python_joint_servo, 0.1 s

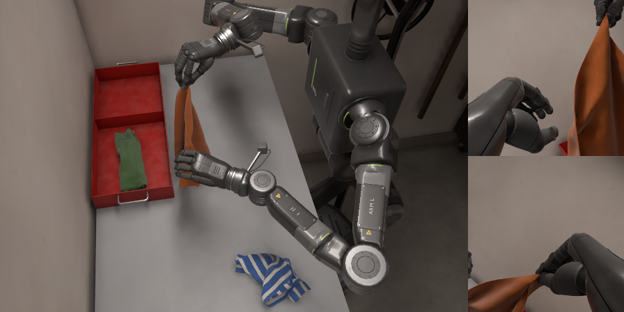R joints 87 31 -59 129 36 -87 68, 450 -12 425, 54 28 -79, 76 24 60, 0, tips 14 45 125, 22 51 126, 5 50 127, -13 47 122, -28 49 109. L joints 56 68 -67 130 -14 -27 109, 474 132 284, 56 -60 -57, -67 8 -74, 20, tips 15 -30 124, 21 -64 125, 4 -65 126, -12 -62 121, -28 -66 110. Torso joints 359. Base. Camera 488 869 1234, -12 -61 -79, -98 18 0
right.servo_j([1.526, 0.542, -1.027, 2.248, 0.637, -1.510, 1.192])
right.gripper.move(0.000)
right.move_thumb(0.014, 0.045, 0.125)
right.move_index(0.022, 0.051, 0.126)
right.move_middle(0.005, 0.050, 0.127)
right.move_ring(-0.013, 0.047, 0.122)
right.move_little(-0.028, 0.049, 0.109)
left.servo_j([0.973, 1.186, -1.176, 2.267, -0.240, -0.477, 1.904])
left.gripper.move(0.020)
left.move_thumb(0.015, -0.030, 0.124)
left.move_index(0.021, -0.064, 0.125)
left.move_middle(0.004, -0.065, 0.126)
left.move_ring(-0.012, -0.062, 0.121)
left.move_little(-0.028, -0.066, 0.110)
torso.move(0.359)
base.move(0.000, 0.000, 0.000)

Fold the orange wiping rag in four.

right.servo_j([1.527, 0.542, -1.026, 2.247, 0.638, -1.511, 1.192])
right.move_thumb(0.021, 0.086, 0.100)
right.move_index(0.018, 0.025, 0.112)
right.move_middle(0.005, 0.035, 0.119)
left.servo_j([0.971, 1.189, -1.174, 2.267, -0.242, -0.473, 1.905])
left.gripper.move(0.023)
left.move_thumb(0.015, -0.028, 0.124)
left.move_index(0.021, -0.066, 0.125)
left.move_middle(0.004, -0.065, 0.125)
left.move_ring(-0.013, -0.066, 0.122)
left.move_little(-0.027, -0.067, 0.109)
